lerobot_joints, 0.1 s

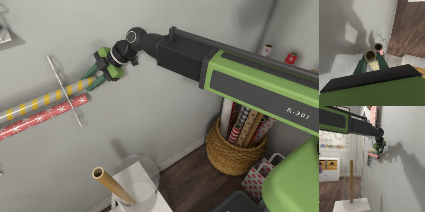R joints -21 126 38 -55 87, 745 405 1199, 36 68 -64, -87 0 -49, 32. Torso joints 863. Camera 107 512 1719, 56 -37 -74, -56 -83 -2
{"j1.pos": -20.9, "j2.pos": 125.8, "j3.pos": 38.5, "j4.pos": -54.6, "j5.pos": 86.6, "grip.pos": 29, "t1.pos": 862.8}

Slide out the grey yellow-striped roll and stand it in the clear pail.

{"j1.pos": -15.2, "j2.pos": 103.6, "j3.pos": 42.0, "j4.pos": -58.1, "j5.pos": 80.7, "grip.pos": 20, "t1.pos": 862.5}
